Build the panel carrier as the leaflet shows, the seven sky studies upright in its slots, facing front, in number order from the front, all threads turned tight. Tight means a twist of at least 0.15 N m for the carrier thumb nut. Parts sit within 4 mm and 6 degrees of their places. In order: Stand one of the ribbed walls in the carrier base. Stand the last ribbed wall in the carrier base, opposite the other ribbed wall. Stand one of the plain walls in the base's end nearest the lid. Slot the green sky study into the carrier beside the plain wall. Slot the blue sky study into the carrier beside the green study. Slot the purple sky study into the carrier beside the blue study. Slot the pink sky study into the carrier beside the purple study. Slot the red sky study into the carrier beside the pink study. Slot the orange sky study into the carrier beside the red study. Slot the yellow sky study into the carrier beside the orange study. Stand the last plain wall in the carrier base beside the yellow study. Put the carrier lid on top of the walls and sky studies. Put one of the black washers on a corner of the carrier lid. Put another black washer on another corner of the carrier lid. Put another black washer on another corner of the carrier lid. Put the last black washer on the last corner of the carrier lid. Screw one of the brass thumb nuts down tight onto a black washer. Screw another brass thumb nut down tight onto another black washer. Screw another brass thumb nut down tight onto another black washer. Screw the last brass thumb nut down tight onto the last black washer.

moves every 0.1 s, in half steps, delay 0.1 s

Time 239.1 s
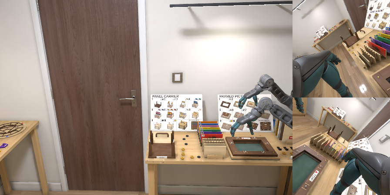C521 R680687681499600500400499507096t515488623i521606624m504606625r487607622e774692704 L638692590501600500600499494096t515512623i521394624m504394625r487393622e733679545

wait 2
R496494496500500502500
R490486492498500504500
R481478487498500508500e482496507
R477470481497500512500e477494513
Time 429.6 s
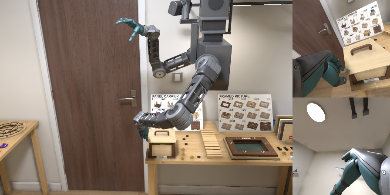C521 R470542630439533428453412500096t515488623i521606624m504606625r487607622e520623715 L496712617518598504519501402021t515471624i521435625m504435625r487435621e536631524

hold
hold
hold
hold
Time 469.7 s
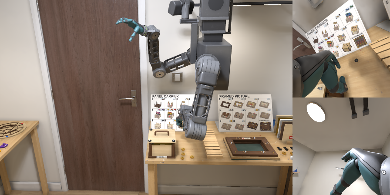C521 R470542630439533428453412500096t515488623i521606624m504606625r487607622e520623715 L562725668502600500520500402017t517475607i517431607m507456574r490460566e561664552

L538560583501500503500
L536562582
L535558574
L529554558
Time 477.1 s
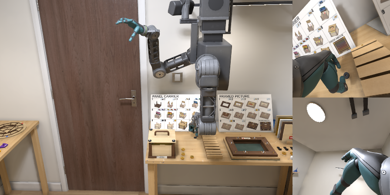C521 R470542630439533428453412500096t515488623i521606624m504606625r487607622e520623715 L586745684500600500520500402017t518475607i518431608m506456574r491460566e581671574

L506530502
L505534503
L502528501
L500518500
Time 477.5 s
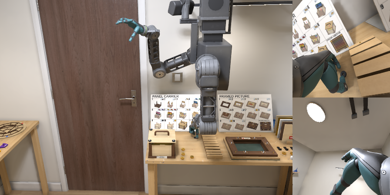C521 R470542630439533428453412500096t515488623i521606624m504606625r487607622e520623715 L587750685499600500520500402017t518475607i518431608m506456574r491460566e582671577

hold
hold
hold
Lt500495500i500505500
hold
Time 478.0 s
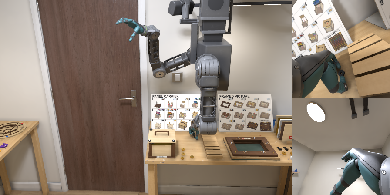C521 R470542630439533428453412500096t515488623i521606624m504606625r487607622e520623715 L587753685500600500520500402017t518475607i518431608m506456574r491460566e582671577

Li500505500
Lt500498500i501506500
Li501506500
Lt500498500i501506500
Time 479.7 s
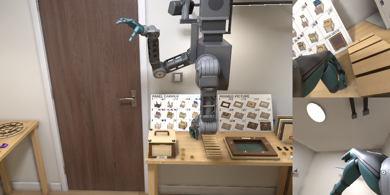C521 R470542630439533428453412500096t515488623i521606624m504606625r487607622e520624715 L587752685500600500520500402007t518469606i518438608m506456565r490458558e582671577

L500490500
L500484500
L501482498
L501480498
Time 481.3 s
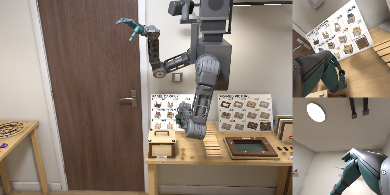C521 R470542630439533428453412500096t515488623i521606624m504606625r487607622e520624715 L558719669503600500520500402007t518469607i518439608m506456565r490458558e560665555

L420478458
L430498465501500498500
L446512473
L470514484499500497500
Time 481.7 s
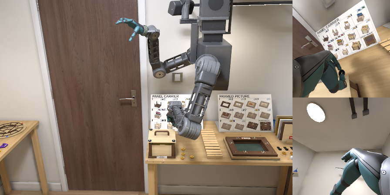C521 R470542630439533428453412500096t515488623i521606624m504606625r487607622e520624715 L542714661504600501520500402007t518469607i518439608m506456565r490458558e551660548

L490510493
L500506500500500500500
hold
L500502500
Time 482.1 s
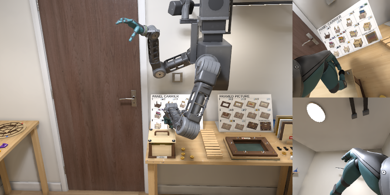C521 R470542630439533428453412500096t515488623i521606624m504606625r487607622e520624715 L538716659506600501520500402007t518469607i518439608m506456565r490458558e550658546

hold
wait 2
L509498501
L519498501
L522502500
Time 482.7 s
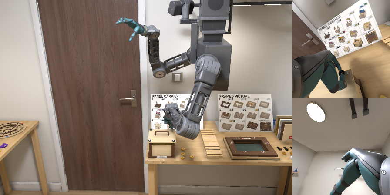C521 R470542630439533428453412500096t515488623i521606624m504606625r487607622e520623715 L539716659505600501520500402007t518469607i518439608m506456565r490458558e551659546

L516506501
L509504501
hold
hold
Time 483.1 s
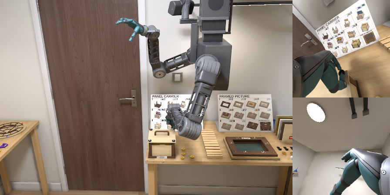C521 R470542630439533428453412500096t515488623i521606624m504606625r487607622e520623715 L542717659505600501520500402007t518469607i518439608m506456565r490458558e552659546

hold
hold
L498504499t498497498m500499499r500499499
L497508501
L497512501
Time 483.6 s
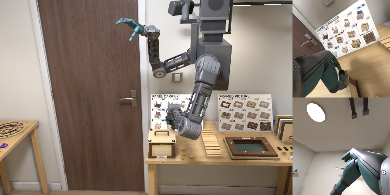C521 R470542630439533428453412500096t515488623i521606624m504606625r487607622e520624715 L542718659505600501520500402008t517469607i518439608m506455564r490457557e552659546

L500512500
L500512500
L500510500
L500510500
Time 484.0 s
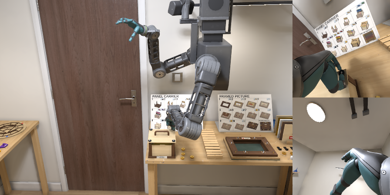C521 R470542630439533428453412500096t515488623i521606624m504606625r487607622e520624715 L542720659505600501520500402008t517469607i518439608m506455564r490457557e552659547

L498510499
hold
hold
L500500500
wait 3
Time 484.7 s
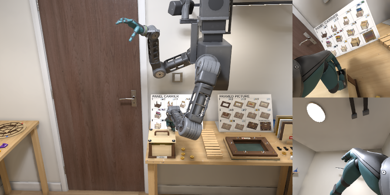C521 R470542630439533428453412500096t515488623i521606624m504606625r487607622e520624715 L542721659505600501520500402008t517469607i518438609m506455564r490457557e553660547

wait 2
Lt500499499i501503499
Lt500500499i500501500
Lt500502500i500498500
Lt499505501i499495500
Lt500508501i499491499m500501503r500501502
Lt500504500i499494500m500501506r500501505
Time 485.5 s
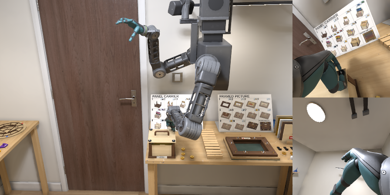C521 R470542630439533428453412500096t515488623i521606624m504606625r487607622e520623715 L542721659505600501520500402011t517471607i518437609m506455564r490457557e553660547

Li500497499m500500506r500502506
Lm500500506r500501505
Lm500500504r500501504
L500498500m500500503
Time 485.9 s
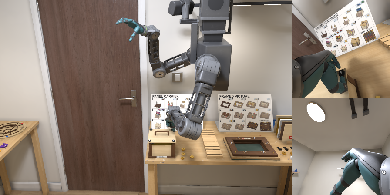C521 R470542630439533428453412500096t515488623i521606624m504606625r487607622e520623715 L542721659505600501520500402018t517476607i517431608m506456571r490459563e553660547

L500480500m500500502
L498450499
L498430499r500500501
L500426500
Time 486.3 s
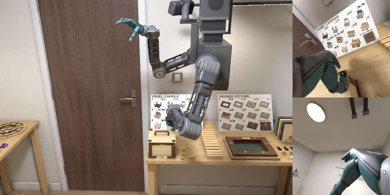C521 R470542630439533428453412500096t515488623i521606624m504606625r487607622e520624715 L542716659505600501520500402017t517475607i517431607m506456574r490460565e552659546

L503444499
L500472500
L500494500
hold
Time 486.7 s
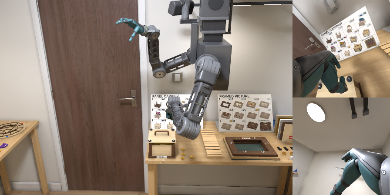C521 R470542630439533428453412500096t515488623i521606624m504606625r487607622e520624715 L542705659505600501520500402017t517475607i517431607m506456574r490460566e550658545

hold
Lt500500501i500499503m500500501
Lt501506508i500492511m499499511
Lt501518516i501478517m498488533
Lt500530515i504471513m499459546
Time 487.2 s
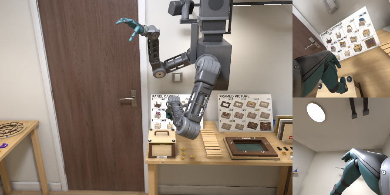C521 R470542630439533428453412500096t515488623i521606624m504606625r487607622e520624715 L542705659505600501520500402023t517479612i517425616m506456581r490460566e550658545

Lt500529508i505475505m501446538
Lt498519501i505487500m502451517
Li503495499m501473502
Lt498503499m500489499
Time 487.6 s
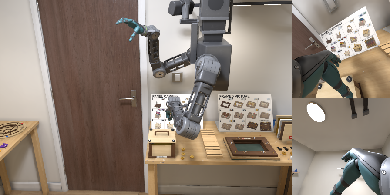C521 R470542630439533428453412500096t515488623i521606624m504606625r487607622e520623715 L542705659505600501520500402096t517510624i522395625m506400626r490460566e550658545

hold
hold
L505502496500492500500t500489501i501511500m500512500
L507504493500484500500
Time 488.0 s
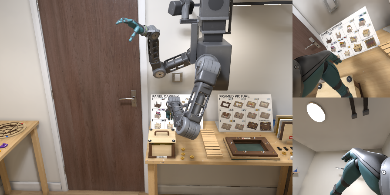C521 R470542630439533428453412500096t515488623i521606624m504606625r487607622e520623715 L542705659505600501520500402096t515512623i523397625m506395625r490460566e550658545

L511504491499482502500t500485501i500510500m500512500
L509504490499480502500t500488500i500510500m500512500
L512504489502478501500t500487500i500512500m500512500
L513506487502478501500t500487500i500511500m500512500
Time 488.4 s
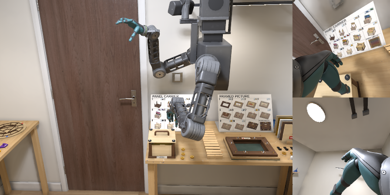C521 R470542630439533428453412500096t515488623i521606624m504606625r487607622e520623715 L544705657505600501534499406067t515494625i524413626m506412625r490460566e556660544

L513506487499478502500t500489500i500511500m500512500
L512506489499476502500t500490500i500512500m500512500
L513504492500476500500t500491500i500507500m500510500
L514504490500476500500t500496500i500506500m500505500
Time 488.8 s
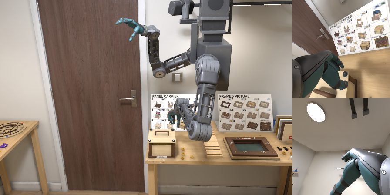C521 R470542630439533428453412500096t515488623i521606624m504606625r487607622e520623715 L547707654504600502551500414036t515479625i524429626m506429625r490460566e567661542

L512504489499478502500t500497500m500503500
L513506487499478502500t500500499
L512506489499476502500t500494499i500504499m500504499r500500498
L512506489499476502500t500498500i500501500m500501500r501500500e532502500
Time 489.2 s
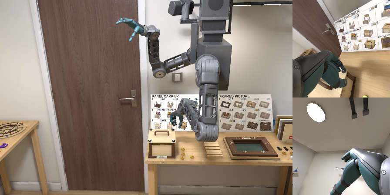C521 R470542630439533428453412500096t515488623i521606624m504606625r487607622e520623715 L549708652503600502564500423030t515477624i524432626m506432625r490460566e573662542

L512506489500478500500t500495499i500503499m500502499r500500498
L513506487500478500500t500501500i500498500m500498500r500500501
L512506489499476502500
L512506489499476502500
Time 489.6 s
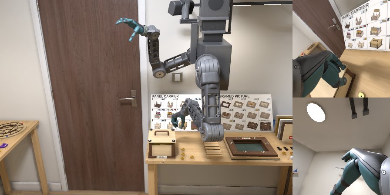C521 R470542630439533428453412500096t515488623i521606624m504606625r487607622e520623715 L552709650502600502577500436027t515474624i524432625m506432625r490460566e582663542

L512506489499478502500t500501501
L515506488499476502500
L516510487500470500500
L519516482500464500500
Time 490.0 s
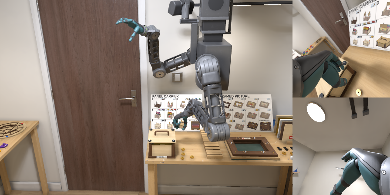C521 R470542630439533428453412500096t515488623i521606624m504606625r487607622e520623715 L555710648501600502586500449029t515475625i524432625m506431625r490460566e588663543

L521520480497462501500
L521524483497462501500e541500518
L521540483499462502500
L519558482499464502500
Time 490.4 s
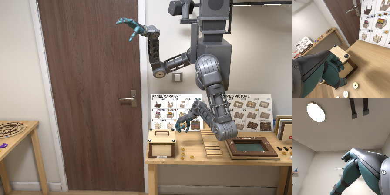C521 R470542630439533428453412500096t515488623i521606624m504606625r487607622e520623715 L559715644500600501597500475029t515475625i524432625m506431625r490460566e598662546

L516582487498474499500
L509596494498484499500
L502592497500492500500e493510522
L501576498500496500500e489510517
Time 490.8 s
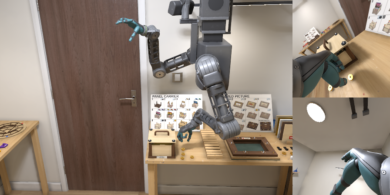C521 R470542630439533428453412500096t515488623i521606624m504606625r487607622e520623715 L562733641500600500600500492029t515475625i524432625m506431625r490460566e603663551

L501546498500498500500
L500518500
hold
hold
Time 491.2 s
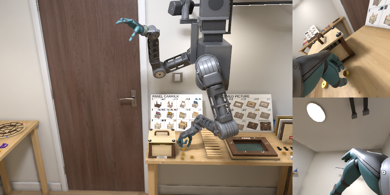C521 R470542630439533428453412500096t515488623i521606624m504606625r487607622e520623715 L562741641500600500600500494029t515475625i524432625m506431625r490460566e602664554

L500500500
hold
L500502500
L495508504
L488516507
L487522508
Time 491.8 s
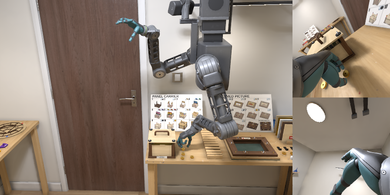C521 R470542630439533428453412500096t515488623i521606624m504606625r487607622e520624715 L561743641500600500600500494029t515475625i524432625m506431625r490460566e601665555

L491524506
L495524504
L497520501
L498512499
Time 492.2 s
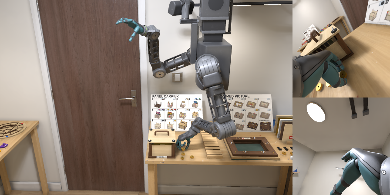C521 R470542630439533428453412500096t515488623i521606624m504606625r487607622e520624715 L559748642500600500600500494029t515475625i524432625m506431625r490460566e600666557

L500504500
hold
Lt500494499i500504500m500504500
Lt500494499
Lt500495500i500505500m500504500
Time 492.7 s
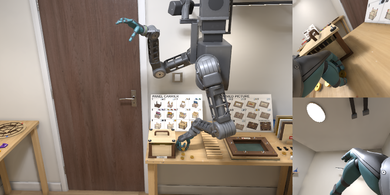C521 R470542630439533428453412500096t515488623i521606624m504606625r487607622e520624715 L559748642500600500600500494024t515472624i524433625m506433625r490460566e600666557

Lt500501500i499500500m500499500
Lt501485495i499507497m500507497r500500498
Lt503469487i498515495m500514494r500500497
Lt503471488
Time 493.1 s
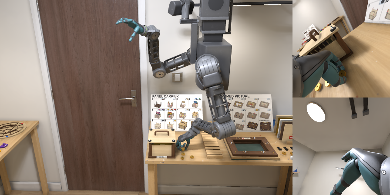C521 R470542630439533428453412500096t515488623i521606624m504606625r487607622e520624715 L559748642500600500600500494017t515468623i523437625m506436624r490460565e600666557

Lt503475490r500500497
Lr500500497
Lt502478491i497513495m499512495
Lt502479492i498511496m499511496r500500497
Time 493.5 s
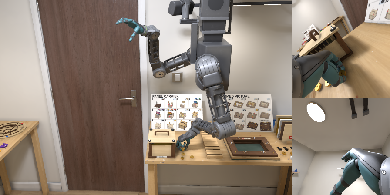C521 R470542630439533428453412500096t515488623i521606624m504606625r487607622e520624715 L559748642500600500600500494015t515467623i524437625m506436624r490460561e600666557

Lt502482494i498510497m500509497
L500494500t502483494r500499497
L501486498t502484494i498509497
L510474492t502484495m500508497r500499498
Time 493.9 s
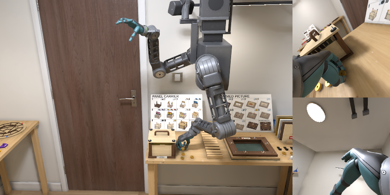C521 R470542630439533428453412500096t515488623i521606624m504606625r487607622e520624715 L559747642500600500600500494016t515467623i524437625m506436625r490459558e600666557

L518462488t501485495r500499498
L512444489499498502500t501484495r500499499e508490477
L501426496t502483494r500499499
L494410498500498500500t502481493m499509496
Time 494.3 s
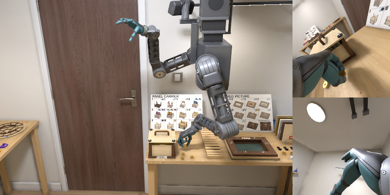C521 R470542630439533428453412500096t515488623i521606624m504606625r487607622e520624715 L561735640499600500600501494016t515468624i523437625m506436625r490458556e602663552

L492404497500496500500t502480493i499510497
L484404492500492500500t502479492m500510495
L469408489500488500500t502477491i498513496m500512495e503498499
L449420483500480500500e496504509
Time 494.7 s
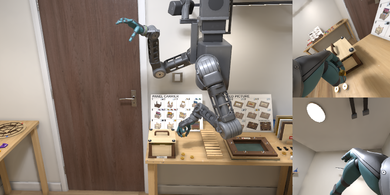C521 R470542630439533428453412500096t515488623i521606624m504606625r487607622e520624715 L559717639500600500600500498016t516467623i524437625m506437624r490457556e605662550

L429436476499472502500e491510520
L418452471500468500500t502478492i498512496m500511496
L415466469500466500500t502479492i498511496m500510496
L411484467498466499500t502481493m500509496
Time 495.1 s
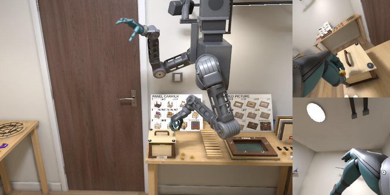C521 R470542630439533428453412500096t515488623i521606624m504606625r487607622e520624715 L541704633500600500598500522015t515467623i524438625m505437624r490457556e602664555

L409500467500464500500t502482494i498510497m500508497
L407510466499464502500t501483495i499509497e467518538
L409514467499464502500t501484495e462518539
L409516467500464500500i499508497m501507497e459516543
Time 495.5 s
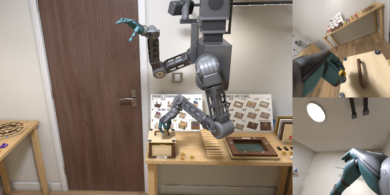C521 R470542630439533428453412500096t515488623i521606624m504606625r487607622e520624715 L522705626500600500589500546016t515468624i524438625m505437625r490457556e596668564

L410518469500466500500t501486496i498507498e458514544
L422518472499470502500m500506498e460512538
L441518480500476500500t501486496e467508528
L469514489500488500500t501486496e482502517
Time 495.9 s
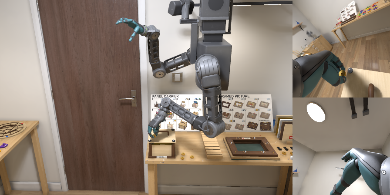C521 R470542630439533428453412500096t515488623i521606624m504606625r487607622e520624715 L507709621500600500577500563017t515468624i524437625m506437625r490457556e590670570

L489508495t501487496i499507498e495500504
L500506500t501488496
L500504500t501489497i499506498m500506498
hold
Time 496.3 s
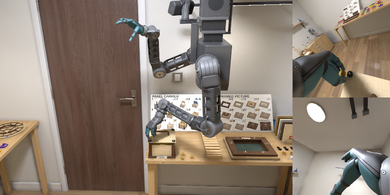C521 R470542630439533428453412500096t515488623i521606624m504606625r487607622e520624715 L504711620500600500575500566017t515468624i524437625m506437625r490457556e587671572

Lt501488496i499507498
hold
hold
L493502507
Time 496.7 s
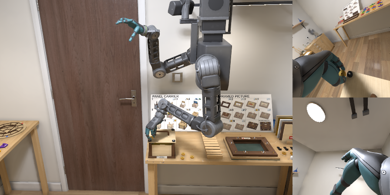C521 R470542630439533428453412500096t515488623i521606624m504606625r487607622e520623715 L504711620500600500575500566016t515468624i524437625m506437625r490457556e587671572

L486506514t502485496i498508498m500507497
L484506516t502485495
L489506512t502484495i498509497m500508497
L494504508t501485495
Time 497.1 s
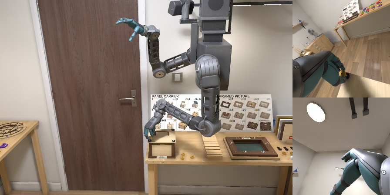C521 R470542630439533428453412500096t515488623i521606624m504606625r487607622e520623715 L502712622500600500575500566016t516468624i524437625m506437625r490457556e585671574

L498504503
Lt501486496i499508498
hold
hold
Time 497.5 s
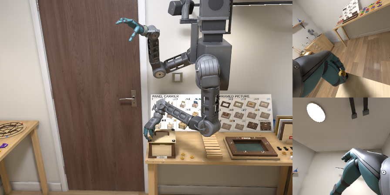C521 R470542630439533428453412500096t515488623i521606624m504606625r487607622e520624715 L501713623500600500575500566016t515468624i524438625m506437625r490457556e585671575

Lt501487496i498507498m500506498
Lt501489497i499506498m500505498
L498502499t501490497i499505498
L498504499
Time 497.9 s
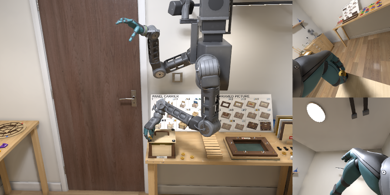C521 R470542630439533428453412500096t515488623i521606624m504606625r487607622e520624715 L501713623500600500575500566017t515469624i524438625m506437625r490457556e585671575

L498508499m501504498
L500510500t501488497i499506498m501505498
L500510500t501486496i499507498m500506498
L500510500t501485496m500507498
